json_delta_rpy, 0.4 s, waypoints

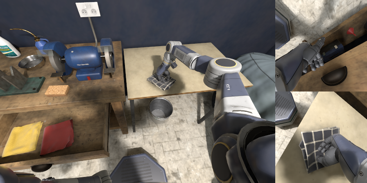R 610 -283 823, -11 -47 -88, 11 87 -48, 15, tips 15 31 124, 21 62 125, 4 62 125, -13 63 122, -28 65 110. L 157 434 714, 100 9 1, -1 0 100, 0, tips 64 -96 80, 20 -33 103, 5 -36 101, -8 -31 95, -22 -29 72. Base. Head -8 53. Camera 106 -10 1400, 59 -8 -80, -14 -99 0

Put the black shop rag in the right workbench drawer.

{"right": {"position": {"x": -3.3, "y": 5.9, "z": -1.9}, "rotation": {"roll": 0.9, "pitch": 0.0, "yaw": -7.3}, "grip": 0.19, "thumb": {"thumb_x": 0.1, "thumb_y": 0.6, "thumb_z": -0.3}, "index": {"index_x": 1.0, "index_y": 2.0, "index_z": 1.0}, "middle": {"middle_x": -0.1, "middle_y": 4.7, "middle_z": 1.8}, "ring": {"ring_x": 0.0, "ring_y": -0.1, "ring_z": 0.0}, "little": {"little_x": 0.1, "little_y": 0.2, "little_z": 0.0}}, "left": {"position": {"x": 0.1, "y": -0.2, "z": 0.1}, "thumb": {"thumb_x": 0.1, "thumb_y": 0.1, "thumb_z": 0.0}, "index": {"index_x": 0.0, "index_y": 0.1, "index_z": 0.0}, "middle": {"middle_x": 0.0, "middle_y": 0.1, "middle_z": -0.1}, "ring": {"ring_x": 0.0, "ring_y": 0.1, "ring_z": -0.1}, "little": {"little_x": -0.1, "little_y": 0.0, "little_z": 0.1}}}
